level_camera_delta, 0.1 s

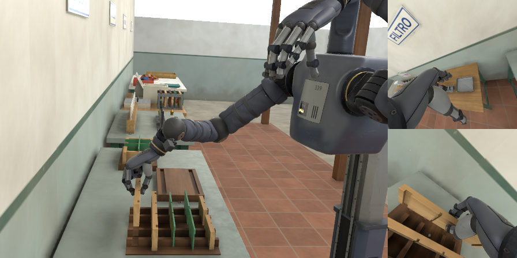R -147 464 1186, 0 100 0, -99 0 -11, 11, tips 15 33 124, 24 59 126, 6 59 125, -10 40 62, -20 37 57. L 183 45 741, 0 100 0, 83 0 55, 96, tips 15 12 123, 21 -106 124, 4 -106 125, -13 -107 122, -28 -104 102. Camera 1436, 1 21 98, 100 -6 0

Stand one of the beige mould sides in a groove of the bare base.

R503476526500500500489t502519493i497491496m500491496r500500500l501500500 L500500500
